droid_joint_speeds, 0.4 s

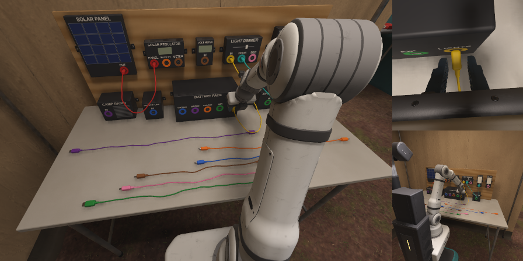R joints 16 15 112 18 26 -31, 613 -128 77, 49 0 -87, 0 -100 0, 28. Torso joints 274. Base. Head -8 44. Camera 6 138 550, 71 -10 -70, -14 -99 0

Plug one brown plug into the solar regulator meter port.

[0.04, -0.55, 0.57, -0.47, -0.09, 0.82, 0.70, 0.000, 0.000, 0.000, 0.000, 0.00, 0.00]
